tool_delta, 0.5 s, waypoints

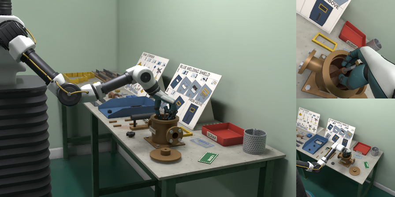R 80 465 1520, 0 100 0, 95 0 30, 22, tips 16 30 123, 23 67 125, 6 67 124, -10 40 64, -22 39 58. Base. Camera 577, 0 24 97, 100 -2 0

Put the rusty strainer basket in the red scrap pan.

R500500506500500500512t499492501i500505500m500505501r500500501l501500502 B500500500
